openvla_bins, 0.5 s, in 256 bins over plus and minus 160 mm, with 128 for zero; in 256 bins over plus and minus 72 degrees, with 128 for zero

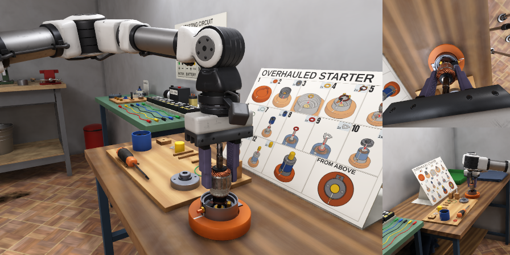R 51 90 478, 3 97 24, -90 14 -42, 43. Camera 298, -2 -97 -25

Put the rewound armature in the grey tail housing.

128 133 129 128 128 128 77
